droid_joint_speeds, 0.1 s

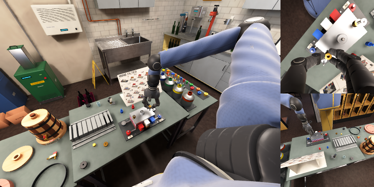R joints 118 62 -130 131 -70 0 114, 547 -375 167, 0 1 -100, 76 65 1, 10, tips 0 -17 176, 15 14 178, -15 17 178. Torso joints 793. Base. Camera 128 -50 775, 65 -36 -67, -49 -87 0

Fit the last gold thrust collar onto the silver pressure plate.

[-0.01, 0.02, -0.01, 0.02, 0.00, -0.02, 0.00, 1.00, 0.000, 0.000, 0.000, 0.000, 0.000, 0.000, 0.000, 0.000, 0.000, 0.000, 0.000, 0.000, 0.00]
